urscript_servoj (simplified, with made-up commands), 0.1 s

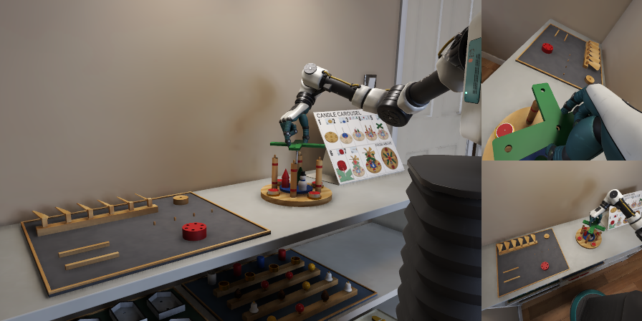R joints 35 57 70 89 -100 -47, 441 -505 1005, -16 18 -97, 70 71 2, 32, tips 15 14 124, 15 77 125, 6 46 63, -10 43 56, -22 42 51. Torso joints 377. Base. Camera 287 771 1205, 26 -95 -20, -96 -26 0
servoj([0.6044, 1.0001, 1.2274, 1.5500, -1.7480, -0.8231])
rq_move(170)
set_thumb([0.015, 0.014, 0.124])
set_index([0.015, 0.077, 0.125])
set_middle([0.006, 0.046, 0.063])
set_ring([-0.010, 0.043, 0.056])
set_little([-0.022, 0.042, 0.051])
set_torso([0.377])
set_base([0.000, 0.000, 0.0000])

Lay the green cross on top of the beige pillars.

servoj([0.5986, 0.9985, 1.2269, 1.5497, -1.7429, -0.8264])
rq_move(211)
set_thumb([0.016, 0.029, 0.122])
set_index([0.017, 0.063, 0.123])
set_middle([0.006, 0.045, 0.063])
set_base([0.000, 0.000, -0.0004])
